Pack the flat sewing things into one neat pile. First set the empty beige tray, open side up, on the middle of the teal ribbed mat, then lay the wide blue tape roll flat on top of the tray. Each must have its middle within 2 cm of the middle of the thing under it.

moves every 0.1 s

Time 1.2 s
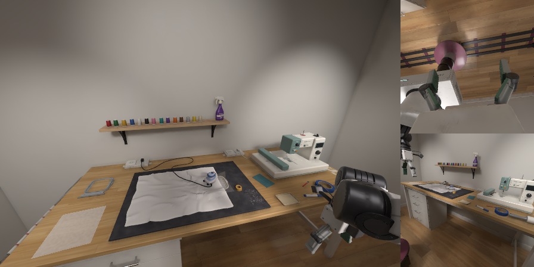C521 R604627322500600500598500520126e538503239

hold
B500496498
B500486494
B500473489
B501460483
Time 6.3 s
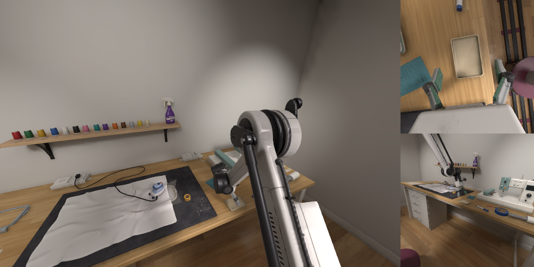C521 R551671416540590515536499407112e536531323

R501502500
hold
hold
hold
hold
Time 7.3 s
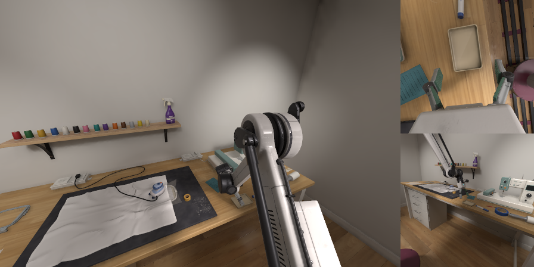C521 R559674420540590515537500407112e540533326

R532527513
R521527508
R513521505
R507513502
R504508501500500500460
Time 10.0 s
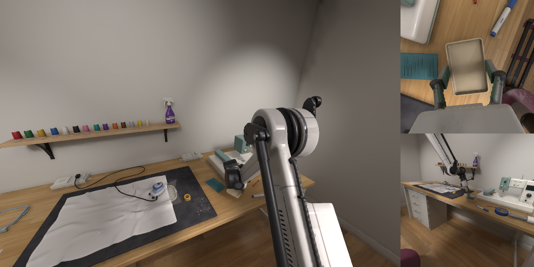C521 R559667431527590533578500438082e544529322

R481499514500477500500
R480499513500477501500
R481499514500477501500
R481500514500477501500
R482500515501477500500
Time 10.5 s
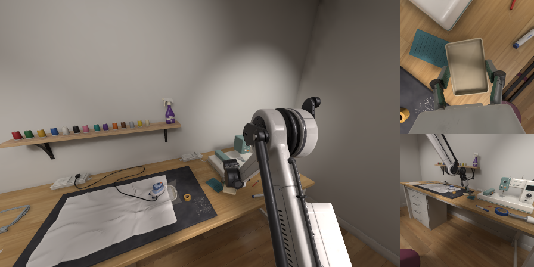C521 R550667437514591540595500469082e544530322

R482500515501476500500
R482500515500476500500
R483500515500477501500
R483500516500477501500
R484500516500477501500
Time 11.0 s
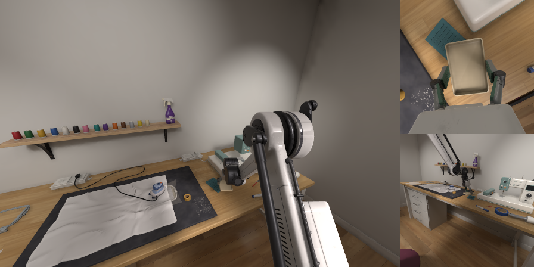C521 R543667443499590543600500503082e544532325

R484500517500476500500
R485500518500477500500
R486500519501477500500
R487500519500477501500
R487500519500477501500
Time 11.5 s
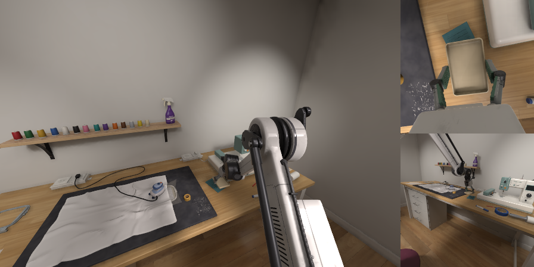C521 R536667451484590540593500538082e546537329

R487501520500477500500
R487503522501479500500
R488507521501484500500
R490509518500491501500
R493508511
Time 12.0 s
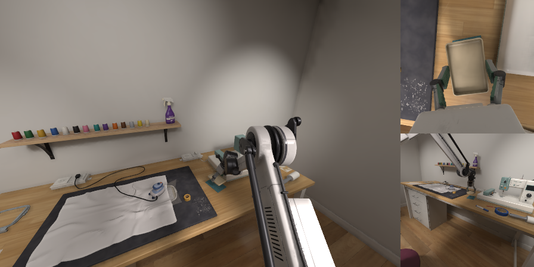C521 R531669460474590534579500562082e546544336

R496504505500499500500
hold
hold
hold
R500505503
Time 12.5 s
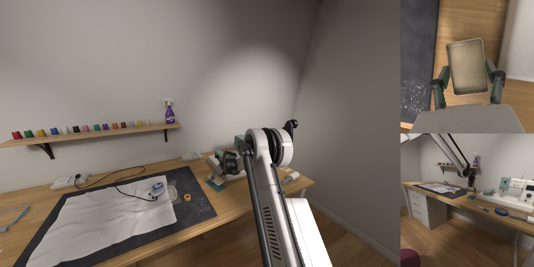C521 R530670461473590533578500562082e546546337

R500512505
R500521508
R499526508500499500500
R499524506
R500520504
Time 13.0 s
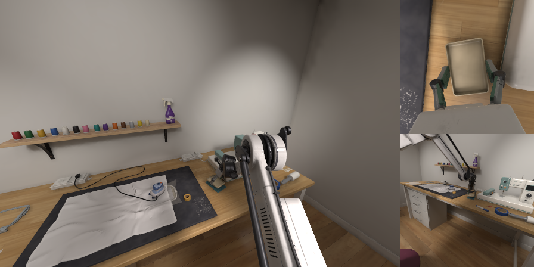C521 R529679464473590533578500563082e546552342

R500515501
R500511500
R500508500
R500506500500500500518
hold
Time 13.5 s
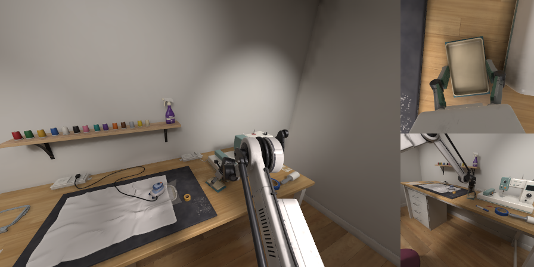C521 R529683464473590533578500563084e546555344

hold
hold
hold
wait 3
R500495500
R501488499
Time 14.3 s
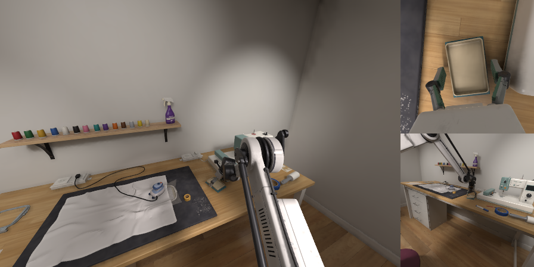C521 R529682464473590533578500563100e546555344

R503474498
R507461496500501500500
R517452492500503500500
R529453487500507500500
R543464484501511500500
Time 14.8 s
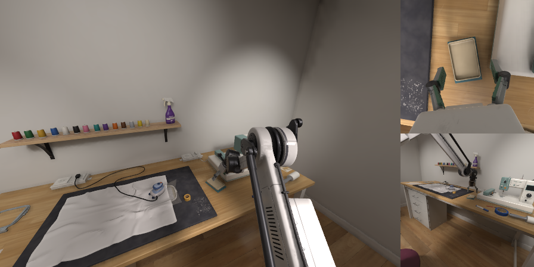C521 R536665461475591534581500559100e548545336

R553478482501514501500
R560490483501516501500
R563497485500516500500
R564499488500517500500
R564500491500517500500
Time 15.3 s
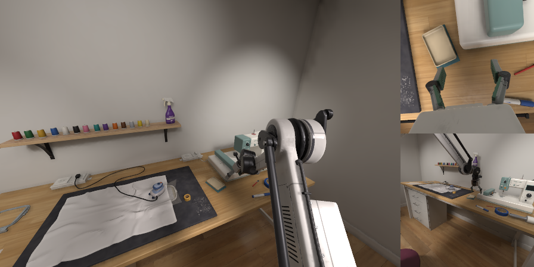C521 R563661455483590540592500538100e557537329

R565500493501517500500
R565500495501517500526
R566500497500517499500
R566500498500517500500
R565500499500516500500
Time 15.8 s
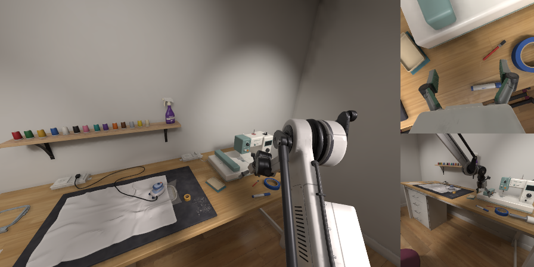C521 R591661453493590544599501514126e566537327

R566501500501517500500
R566501501501517499500
R565503502501517499500
R565505502500517499500
R564508503500516499500
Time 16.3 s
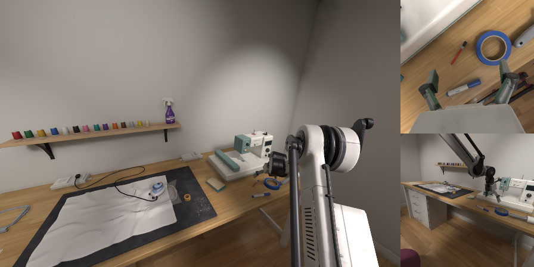C521 R619662453505589545599500489126e576541328

R560514507501513499500
R553519510501510499500
R536522511501506500500
R519521510500503500500
R506514507
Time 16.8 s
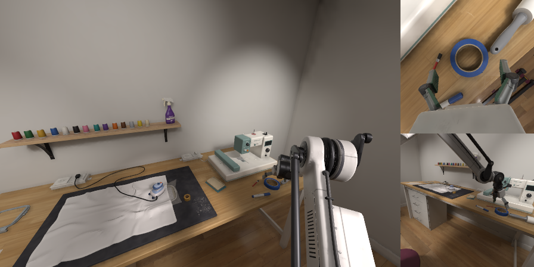C521 R637671457510589544597501478126e585551332

hold
hold
hold
R501503501500502500500
R502508503500505500500
R503515506500509500500
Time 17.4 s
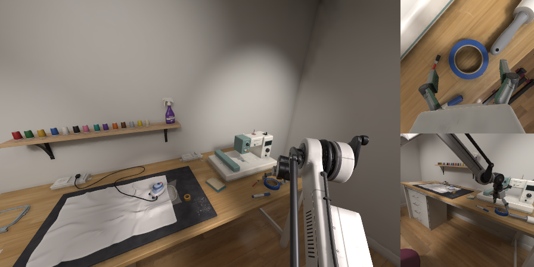C521 R637672458511589544597500475126e585554334

R504520509500512500500
R505524511500510500500
R505525511
R504522510
R503517508
